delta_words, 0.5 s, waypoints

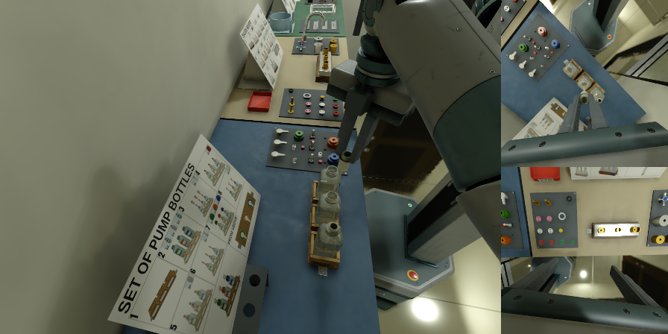R 412 386 1045, 0 100 0, 36 0 93, 128. L 176 359 328, 0 100 0, 66 0 -75, 20. Base. Camera 662, -5 77 64, 100 7 0

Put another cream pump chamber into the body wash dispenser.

R right 0 tipaway 0 L right 1 down 94 away 1 tipaway 0 close 20 B500500500
